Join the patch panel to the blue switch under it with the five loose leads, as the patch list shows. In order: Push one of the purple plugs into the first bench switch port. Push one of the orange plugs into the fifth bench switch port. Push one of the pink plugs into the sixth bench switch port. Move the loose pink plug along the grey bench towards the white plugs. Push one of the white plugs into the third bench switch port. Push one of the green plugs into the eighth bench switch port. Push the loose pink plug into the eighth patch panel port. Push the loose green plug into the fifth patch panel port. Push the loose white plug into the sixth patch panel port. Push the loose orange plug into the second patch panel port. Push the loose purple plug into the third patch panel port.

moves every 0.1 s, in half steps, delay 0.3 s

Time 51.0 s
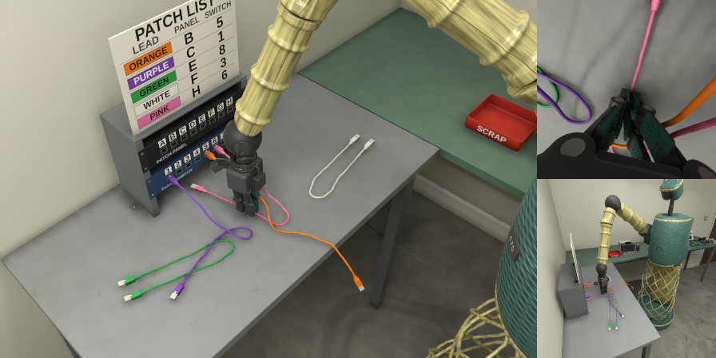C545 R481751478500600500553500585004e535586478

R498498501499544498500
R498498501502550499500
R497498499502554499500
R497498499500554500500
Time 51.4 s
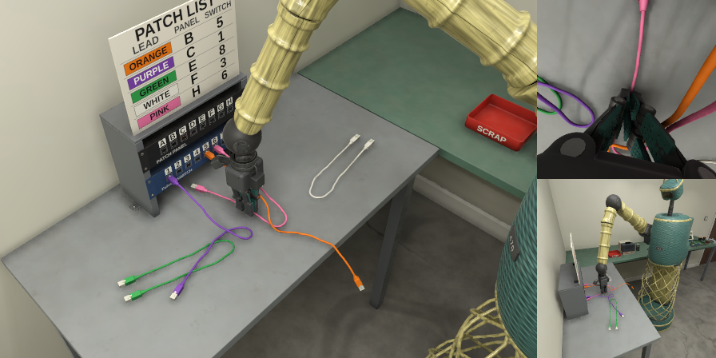C545 R480750478500600500565500576004e535586476

R498498501500556500500
R497498503500556500500
R496498501500554500500
R497498499502554499500
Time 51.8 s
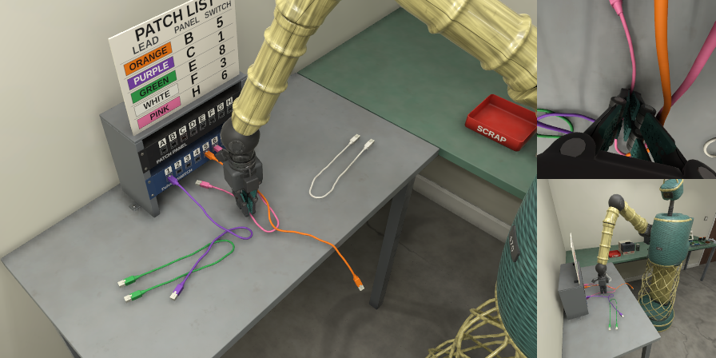C545 R480750478500600500589500545004e533585469

R498498501502554499500
R496500501500554500500e494502477
R496500501500556500500
R498500501500554500500
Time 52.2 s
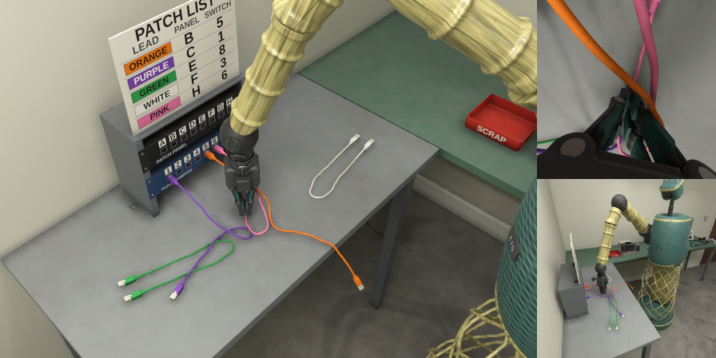C545 R479749479500600500600500504004e532585462

R497500499500554500500
R498500501502556499500
R496502501502554499500
R496502501500554500500
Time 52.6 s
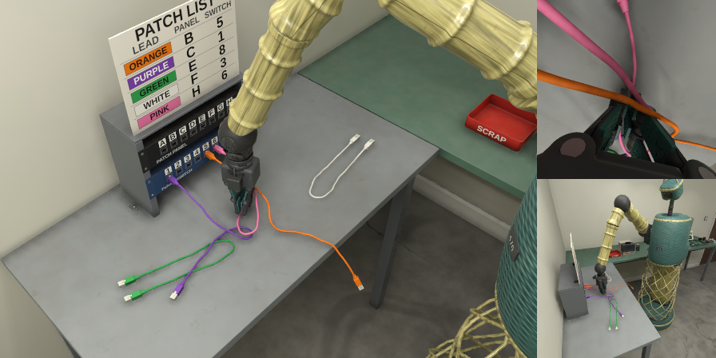C545 R478749479500600500593500463004e530586456

R498500501500554500500
R499500503502556499500
R497502499502554499500e494510470
R497502499501544502500
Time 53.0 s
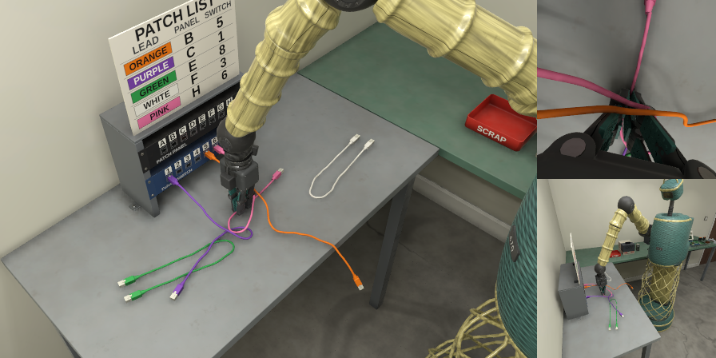C545 R477750479500600500570499429004e528588448

R500502500501534502500
R501500502500526500500
R500500500500518500510
R499500498500510500508
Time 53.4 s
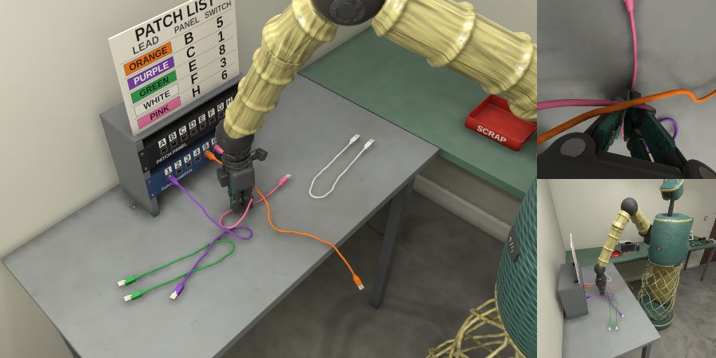C545 R477750479500600500538500407004e527590442

hold
hold
hold
hold
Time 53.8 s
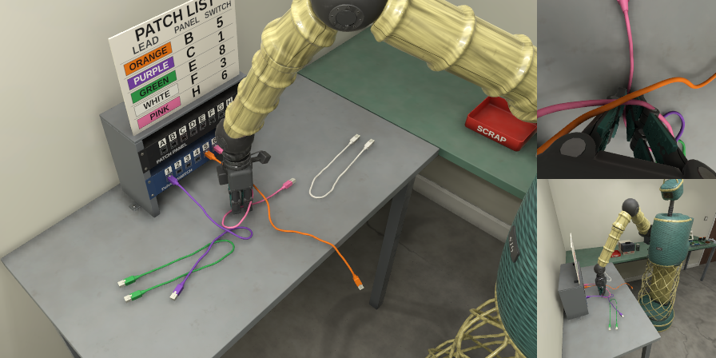C545 R477750479500600500524500403015e527591440

R502500499500500500509
hold
hold
R500498500
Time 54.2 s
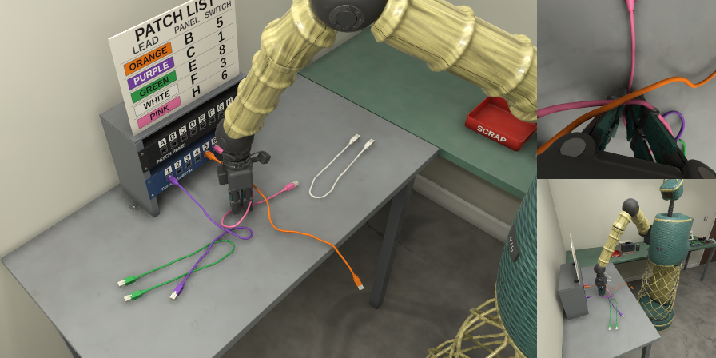C545 R477750479500600500524500403013e527591440

R500496500
R500488500
R500476500
R500462500
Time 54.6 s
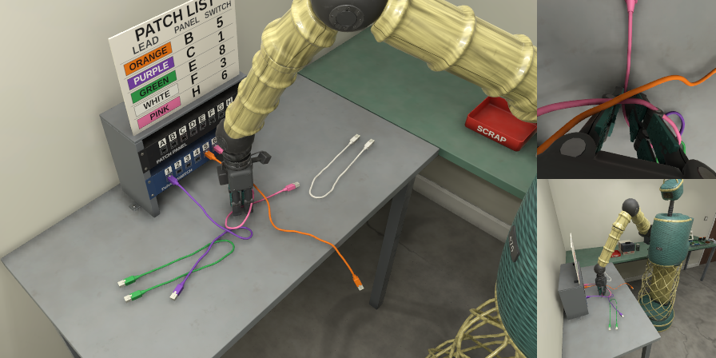C545 R477750479500600500524500403022e527591440

R499454498
R499468498
hold
hold
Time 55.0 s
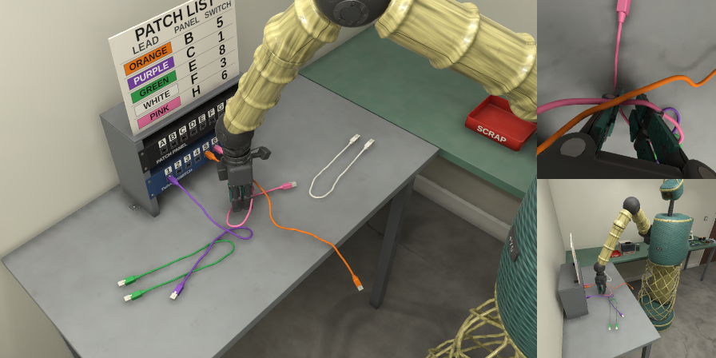C545 R477745480500600500524500403022e528587438

hold
hold
hold
hold
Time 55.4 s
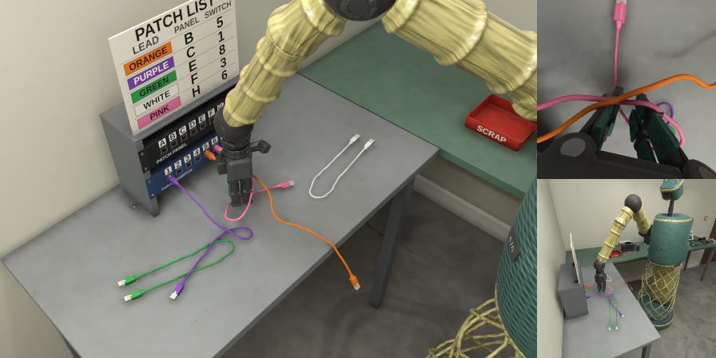C545 R477741479500600500524500403022e530585437

hold
hold
hold
R500474500
